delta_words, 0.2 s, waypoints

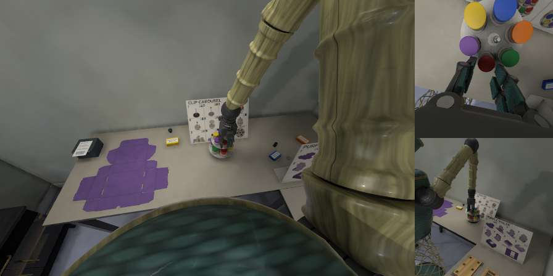R 104 613 492, 0 100 0, 99 0 15, 41. Base. Camera 781, 0 76 65, 100 0 0

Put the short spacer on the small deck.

R right 16 up 22 away 4 B500500500
